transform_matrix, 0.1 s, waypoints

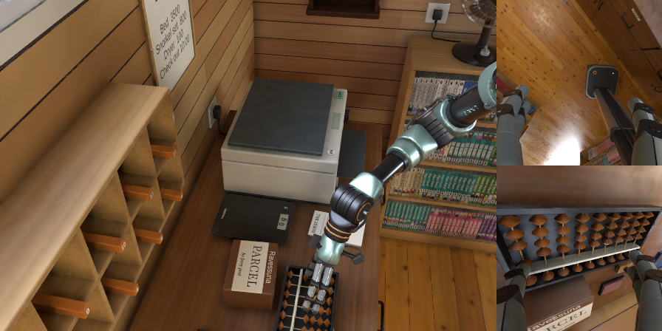R 427 -375 67, 49 8 -87, 55 74 38, 126, tips 0 -75 145, 12 74 147, -12 74 147. L 314 326 462, 0 0 -100, 0 -100 0, 126, tips 0 75 145, 12 -74 147, -12 -74 147. Camera 886 135 1026, -39 -66 -65, -85 53 -3
right matrix: -0.674 0.554 0.488 0.427 0.666 0.741 0.079 -0.375 -0.318 0.379 -0.869 0.067; gripper: 0.126; thumb: 0.000 -0.075 0.145; index: 0.012 0.074 0.147; middle: -0.012 0.074 0.147
left matrix: 1.000 0.000 -0.002 0.314 0.000 -1.000 0.001 0.326 -0.002 -0.001 -1.000 0.462; gripper: 0.126; thumb: 0.000 0.075 0.145; index: 0.012 -0.074 0.147; middle: -0.012 -0.074 0.147

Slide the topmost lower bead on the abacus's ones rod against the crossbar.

right matrix: -0.674 0.554 0.489 0.428 0.667 0.741 0.079 -0.376 -0.318 0.379 -0.869 0.067; thumb: 0.000 -0.075 0.146
left matrix: 1.000 0.000 -0.001 0.314 0.000 -1.000 0.001 0.326 -0.001 -0.001 -1.000 0.462
